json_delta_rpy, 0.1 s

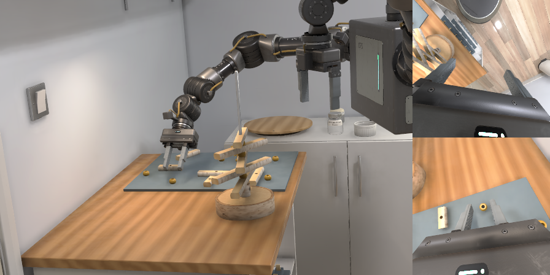R 686 -218 64, 30 64 -71, 91 -42 1, 39. L 341 259 322, 0 0 -100, -34 94 0, 110. Base. Camera 702 1667 611, -6 -97 -24, -99 9 -8

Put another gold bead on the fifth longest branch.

{"right": {"position": {"x": 2.1, "y": 3.0, "z": -7.4}}}
